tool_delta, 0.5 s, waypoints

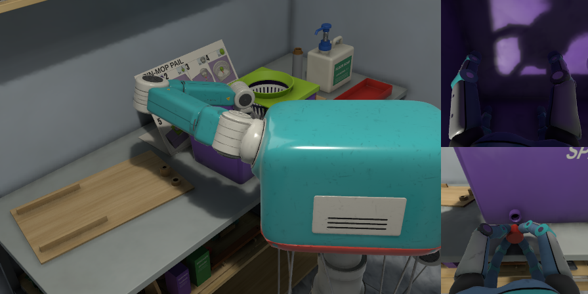R 113 929 1217, -68 19 71, 60 69 40, 21, tips 0 -17 122, 18 0 122, 0 17 122, -17 0 122. L 25 909 1323, -1 100 0, -1 0 100, 126, tips 0 73 123, 73 0 123, 0 -72 123, -73 0 123. Base. Camera 961, -3 55 83, 100 5 0

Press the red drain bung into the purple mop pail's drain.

R513511502498503500485t502528481i460495466m510466474r529493481 L486517499500500505500t500500500i500500500m500500500r500500499 B491497527
